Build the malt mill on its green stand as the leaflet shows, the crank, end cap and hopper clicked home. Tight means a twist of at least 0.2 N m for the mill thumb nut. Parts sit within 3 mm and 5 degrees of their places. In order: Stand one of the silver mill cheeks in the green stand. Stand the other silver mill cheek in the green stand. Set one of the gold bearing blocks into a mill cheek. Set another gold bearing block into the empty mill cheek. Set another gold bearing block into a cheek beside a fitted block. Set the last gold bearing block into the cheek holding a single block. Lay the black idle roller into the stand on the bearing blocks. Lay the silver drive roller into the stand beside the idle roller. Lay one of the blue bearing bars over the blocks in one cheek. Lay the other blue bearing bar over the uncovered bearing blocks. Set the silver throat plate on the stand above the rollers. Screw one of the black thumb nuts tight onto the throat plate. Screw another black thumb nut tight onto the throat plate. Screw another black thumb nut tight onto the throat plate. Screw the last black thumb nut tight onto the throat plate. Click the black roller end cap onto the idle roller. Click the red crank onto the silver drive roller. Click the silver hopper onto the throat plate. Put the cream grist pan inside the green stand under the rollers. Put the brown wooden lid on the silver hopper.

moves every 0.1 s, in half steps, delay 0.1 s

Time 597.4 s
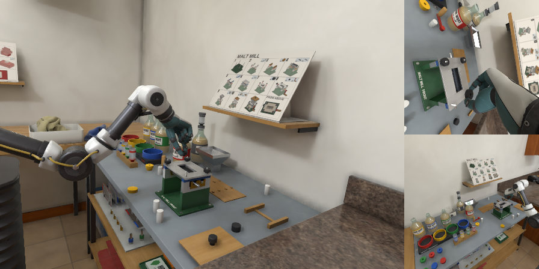C513 R489566463538590479540505591011t515529624i515565625m507545563r490543556l478541551e406572433

R509532475500508502500
R500516492
hold
hold
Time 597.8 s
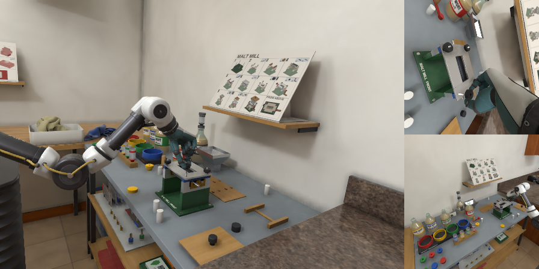C513 R491572458535591477545505589011t515529624i515565625m507545563r490543556l478541551e406574430

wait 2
R498498500
R500500498500500498500
R500502498
R498504498
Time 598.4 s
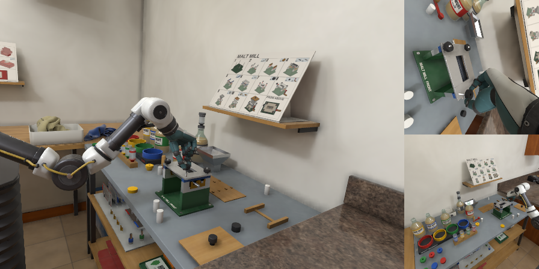C513 R491573457536591477545505589011t515529624i515565625m507545563r490543556l478541551e406575429

R496506500
R496506500
R496506502
R496506502
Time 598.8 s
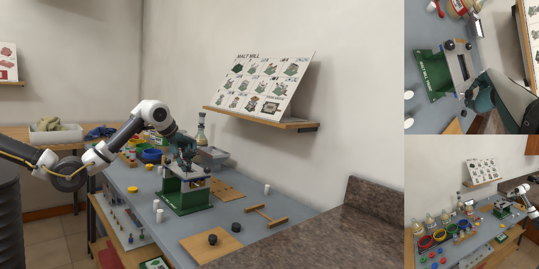C513 R491574457536590477545505589011t515529624i515565625m507545563r490543556l478541551e405576429

R498508500
R498508500502500498500
R498510500
R496510500
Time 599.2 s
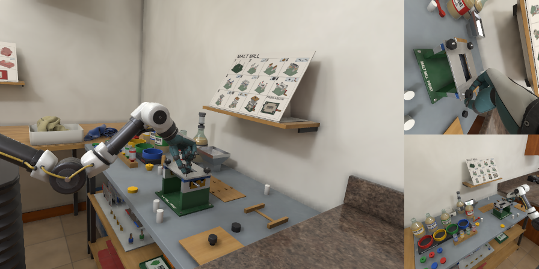C513 R492577457537590478545504589011t515529624i515565625m507545563r490543556l478541551e404578428

R496508500
hold
hold
R498496500
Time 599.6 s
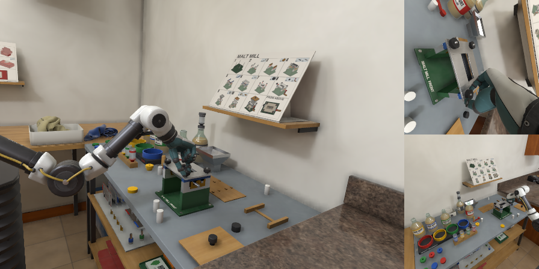C513 R491579457537590478545504589011t515529624i515565625m507545563r490543556l478541551e404579428

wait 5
Rt502509497i501492498
Rt500502500i500499500
Rt500498500i500502500
Rt500496500i500504500
R498496500504500508500t500492500i500507500m500500502r500499501l500499501
R500494500511500515500t500492500i500507500m500499505r500499502l501498503
R500492498513500521500t500495500i500504500m500500506r500498506l501498505
R500494498513500523500i500501500m500500506r500499504
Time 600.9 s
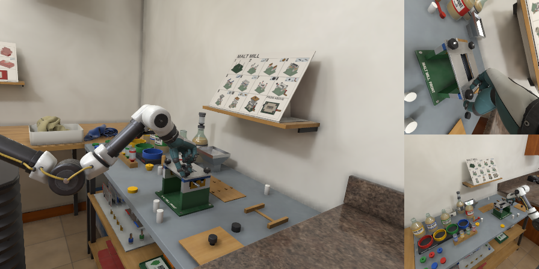C513 R492579457532593481545503589022t515522625i515572625m507544565r490542557l478540552e405577427

R500494498513500523500m500500506r500497504
R500494500515500523500r500498503l500501503
R500494500515500521500r500499503
R500494498513500521500r500500502l500500503
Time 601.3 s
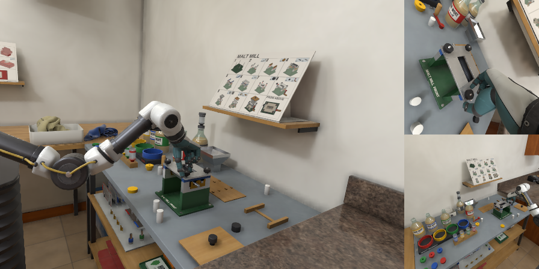C513 R492578457517598490544502590024t515520624i515573625m507544573r490539562l479539556e409571424

R500496498513500521500m499500501r500500502
R500496498511500519500r500501502
R498496500507500514500
Rl500500501
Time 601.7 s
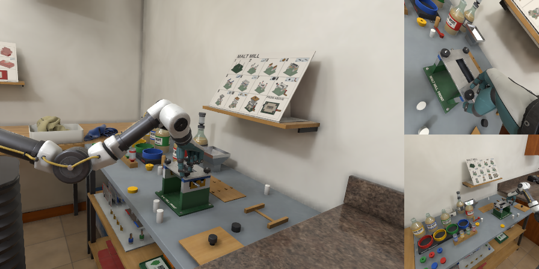C513 R492579457502600499544500590024t515520624i515573625m506544574r490539565l479539559e412565422

R496496500502500500500
hold
hold
R498496500
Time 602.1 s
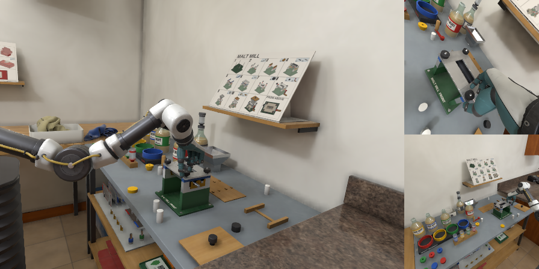C513 R492578457500600500544500590024t515520624i515573625m506544574r490540566l478539560e413564422

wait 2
Rt500499500i500501501m500500501
Rt500493501i501509502m500499510r500499505l501499501
Rt500481501i502520501m499514534r499501525l502497513
Rt500473499i503523499m498544547r497526550l499509538
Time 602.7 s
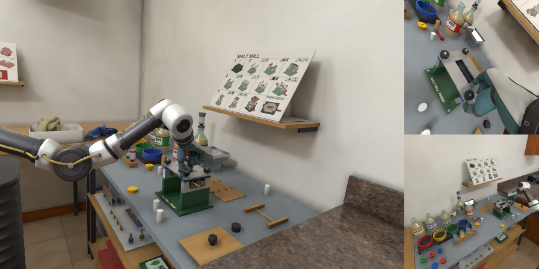C513 R492578457500600500544500590036t515513626i516583627m506544587r490538574l479537563e413564422

Rt501475498i503519498m498558539r496559549l493541547
Ri504514497m499543518r498559530l491562530
Rm500523501r500543506l494555505
Ri502504499m500511499r501516498l499526495
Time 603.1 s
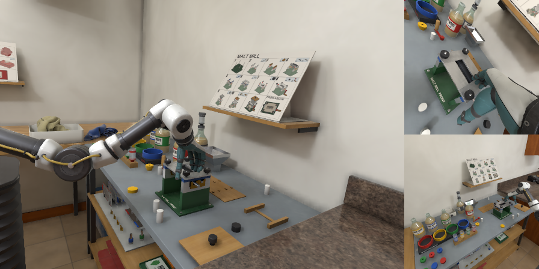C513 R492578457500600500544500590096t515489623i520605624m504599626r487599623l472593608e413564422

Rt500499500r500508498l500512494
Rt500504501i500497501m500496500r500500499l500502499
Rt500516501i500484501m500487500r500488500l501491504
Rt500513501l501489505
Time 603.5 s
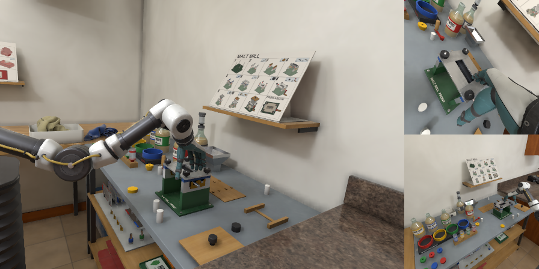C513 R492578457500600500544500590093t515492624i521600625m504599625r487601622l472598605e413564422

Rt500511500i500488500m500487500r500488500l500489504
Rt500505500i500488500m500488500r500488500l500488501
Ri500487500m500488500r500488500l500488500
Rt499502498i500488500m500488500r500488500l500490500
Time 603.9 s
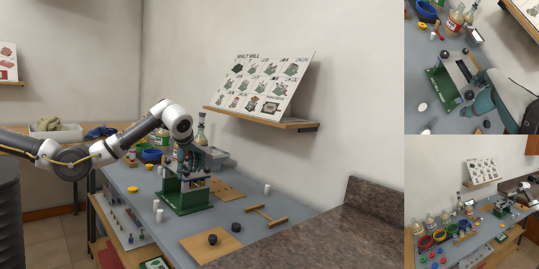C513 R492578457500600500544500590066t516504625i521585625m504585625r487587622l473583610e413564422

Rt499510499i500489500m500488500r500488500l500496500
Rt500512500i500495500m500495500r500495500l500495500
Rt500512500i500496500m500495500r500495500l500497500
Rt500503500i500499500m501500500r500497500
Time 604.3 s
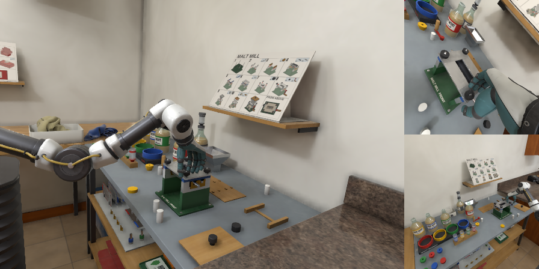C513 R492578457500600500544500590045t515513624i521573625m504574625r488575622l473575609e413564422

Rt500503500i500496500m500497500
Rt500504500i500499500m500499500
Rt500505500
Rt500501500
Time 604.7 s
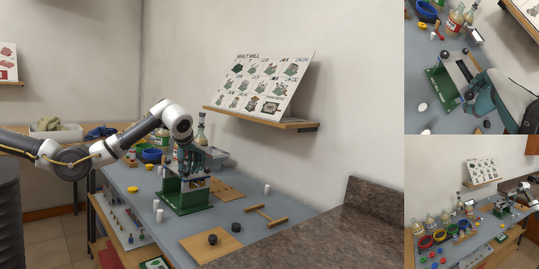C513 R492578457500600500544500590037t515519624i521571625m504571625r488572622l473574609e413564422

Rt500505500i500497500m500498500
Rt500501500i500499500m500500501
Rt500502500i500501500m500501500
Rm500501500
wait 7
R500500506t500502500i500499500r500499500l500498500
R501502514498500500500t500507499i500497499m500498499
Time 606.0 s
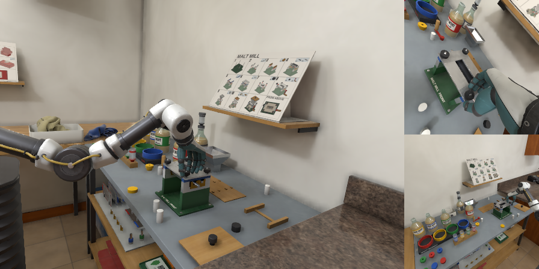C513 R492579458500600500544500590034t515522624i521571625m504572625r488572622l473574609e413563422

R493500522t500503500i500498500m500499500r500499500
R484498531t500508499i500496500m500498500r500494500l500495500
R488498539t502514497i500495499m500497499
R502496542t502504499i500501500m500499500r500501500l500501500
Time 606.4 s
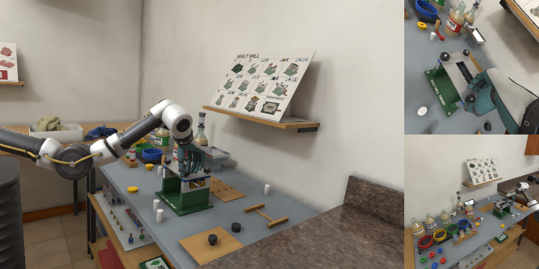C513 R491579461500600499544501590034t514520625i521568625m504570625r488568622l472570609e412563425

R524496535
R537496516t497502500r500504500
R535496488t494502500
R526498467t492500500
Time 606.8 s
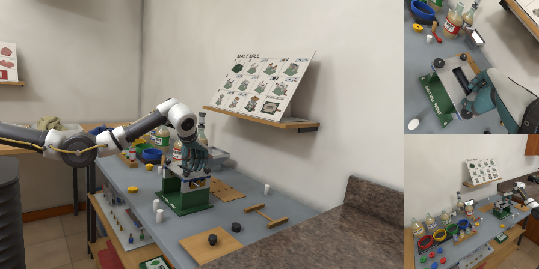C513 R496579467499600499544501590027t520528624i521570625m504569625r488570622l472572609e414554430

R508498456t492497500
R489500455t493492501
R470500470t496489502
R459500488t500487502
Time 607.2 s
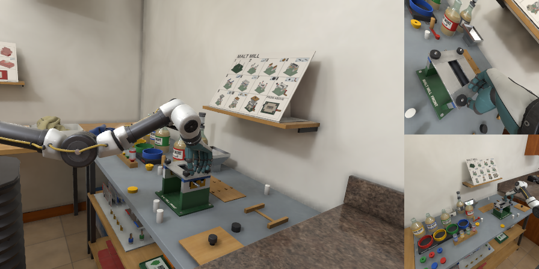C513 R497579460500600500544500590024t511530623i521570625m504569625r488570622l472572609e415555427

R458496510
R467496526t505494501
R486496537t505498501
R504498538t506503500
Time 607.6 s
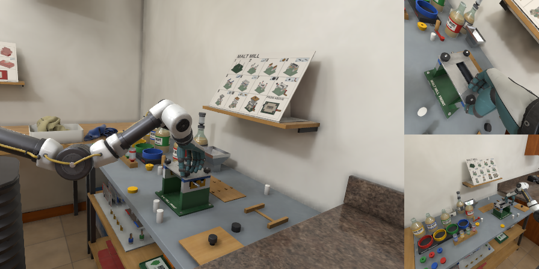C513 R491579461500600499544500590039t510516625i521570625m504569625r488570622l472572609e412564425

R524496529t504506500
R535496512t502511499
R536496492t497513499
R528496470t492512499
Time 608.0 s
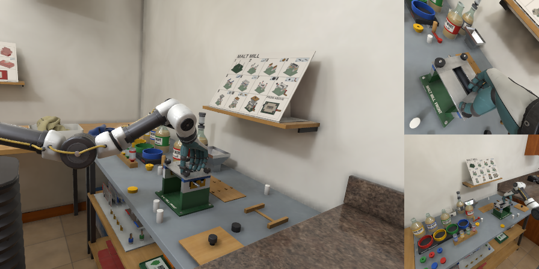C513 R495579466499600500544501590035t528520625i521570625m504569625r488570622l472572609e414555430

R514496457t488509499
R493496454500500498500t488500500
R474500465t490493501
R461500480t493486503
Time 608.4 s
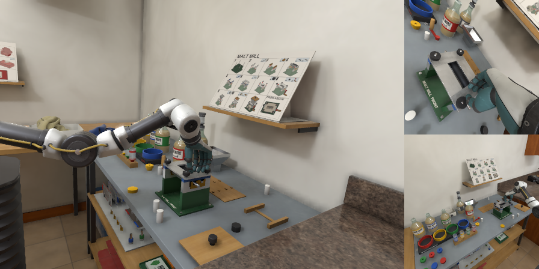C513 R497579460501600500544500590014t512541620i521570625m504569625r488570622l472572609e414557426

R456500502t498481504
R463500520t500478504
R476500535t508481504
R496500540t512493502
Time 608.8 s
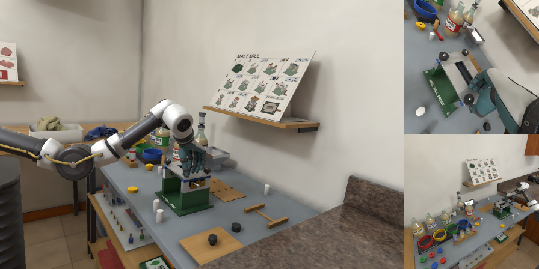C513 R491579461500600500544500590039t501515623i521570625m504569625r488570622l472572609e412564426

R520498533t512501502
R535500518t515510501
R536500498t512518501
R527500482t507525500
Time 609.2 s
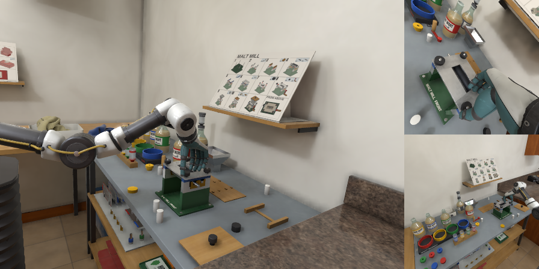C513 R496579464499600499545501589056t521499624i521570625m504569625r488570622l472572609e414554430

R511500473t503529499
R492500470t500533498
R477500481t498533496
R466498496t497529495
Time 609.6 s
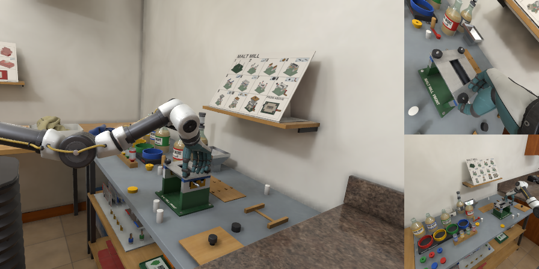C513 R496579458500600499544501590036t523518625i521570625m504569625r488570622l472572609e414558425

R465498516t497524495
R470498532t497521495
R486496543t498519495
R504496544t496518495
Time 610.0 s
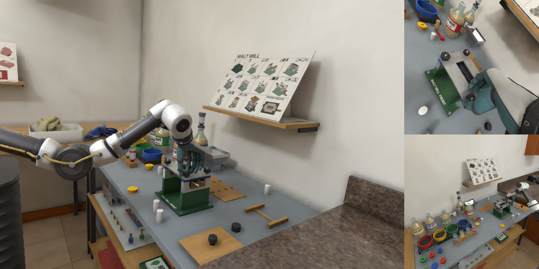C513 R490579462500600500544500590021t519533623i521570625m504569625r488570622l472572609e412564426

R526496529t495509497
R534498508t498491502
R531494486t499484504
R520494471t500484504
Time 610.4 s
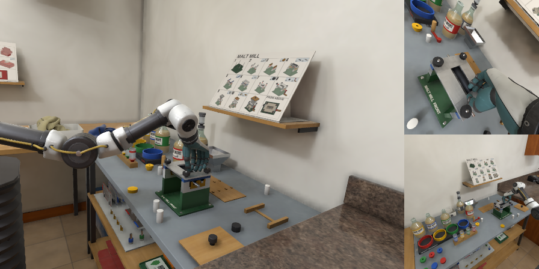C513 R497579466499600500544500590020t515534622i521570625m504569625r488570622l472572609e414554430

R504494462t500490502
R488500461t500490502
R470500472t501487502
R459500486t503485503
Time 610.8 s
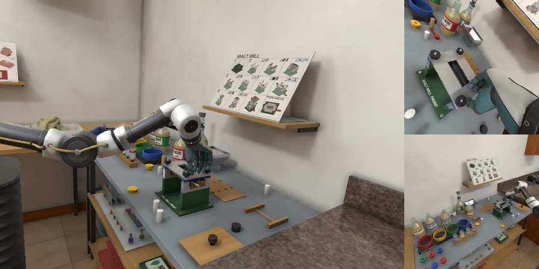C513 R497579459500600500544500590025t511530623i521570625m504569625r488570622l472572609e414557425

R466500498t505487502
R480498503t506493501
Rt502501500
Rt500505499
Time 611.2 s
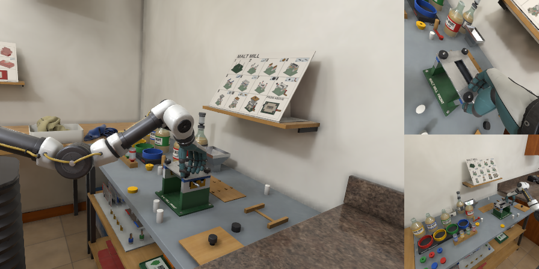C513 R493579459500600500544500590037t516517625i521570625m504569625r488570622l472572609e413562424

Rt499506499
hold
Rt499504500
R490494509t499505500
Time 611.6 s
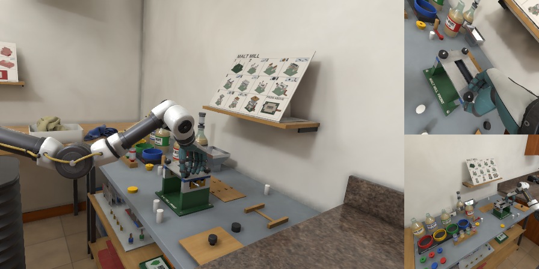C513 R493579459500600500544500590034t516521624i521570625m504569625r488570622l472572609e413562424

R483494519t499505500
R484494531
R494496540t501507499
R512496537t501509499
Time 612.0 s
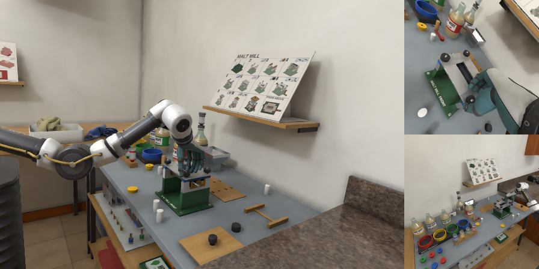C513 R491579462500600500544500590037t514518625i521570625m504569625r488570622l472572609e412564425

R529496526t499512498
R538496502t496512498
R533496478t493508498
R516496461t495502499
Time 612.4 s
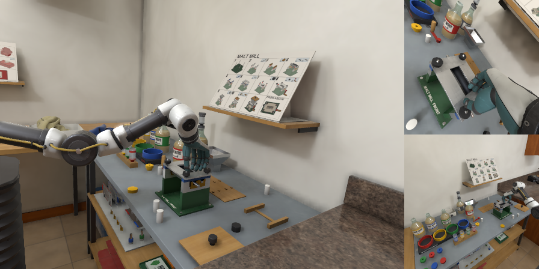C513 R496579466499600500544500590024t517531623i521570625m504569625r488570622l472572609e414555430

R498496456t497498500
R478498467t498495501
R463498482t500491502
R460498500t502489503
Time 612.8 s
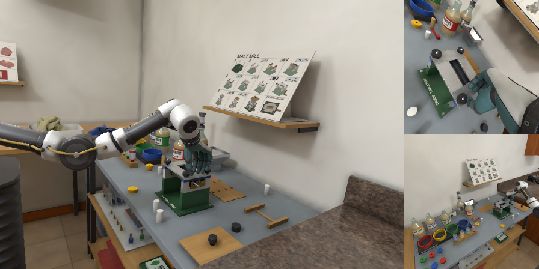C513 R496579459500600500544500590021t510534622i521570625m504569625r488570622l472572609e414556426

R461498518t504489503
R472496534t507493502
R490498543t509499501
R512496539t511504500
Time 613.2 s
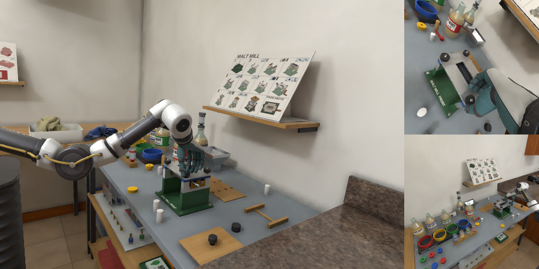C513 R491579462500600499544500590042t510513625i521570625m504569625r488570622l472572609e412563426

R528496529t509510499
R534496508t504516499
R532496490502500498500t500522498
R521496475t494528498
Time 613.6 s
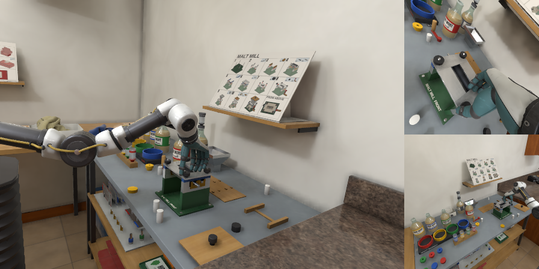C513 R496579464499600499545501589050t530504625i521570625m504569625r488570622l472572609e414554429

R506496466t488531497
R492496466t484531497
R477496477t481528496
R468496498t482524495
